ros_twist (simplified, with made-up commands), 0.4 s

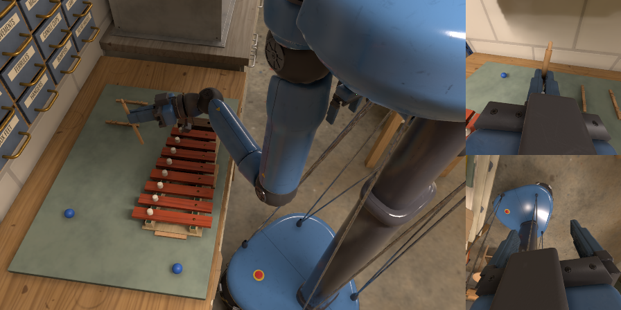R 195 -223 127, 0 0 -100, -7 -100 0, 94. L 493 365 213, 52 83 -21, 81 -55 -19, 9. Base. Camera -204 589 930, 46 -40 -79, -61 -79 4

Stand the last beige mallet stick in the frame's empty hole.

right_twist: {linear: {x: 0.000, y: 0.000, z: 0.000}, angular: {x: 0.00, y: 0.00, z: 0.00}}
right_gripper: {position: 0.094}
left_twist: {linear: {x: -0.005, y: -0.239, z: 0.008}, angular: {x: 0.04, y: -0.36, z: -0.66}}
left_gripper: {position: 0.000}
cmd_vel: {linear: {x: 0.000, y: 0.000}, angular: {z: 0.000}}
